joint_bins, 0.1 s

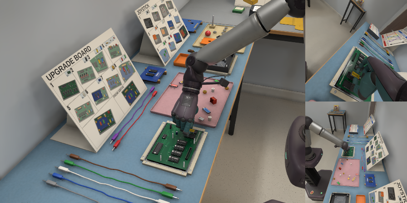R joints 10 28 13 103 39 55 -112, 474 116 29, 0 0 -100, 1 100 0, 4, tips 18 33 106, 18 60 108, 7 45 63, -10 42 56, -22 41 51. Torso joints 596. Base. Camera 276 859 693, 33 -75 -57, -92 -39 -3

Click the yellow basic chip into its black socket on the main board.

128 128 128 128 128 128 128 0 128 128 128 128 128 128 128 128 128 128 128 128 128 128 128 128 128 128 128
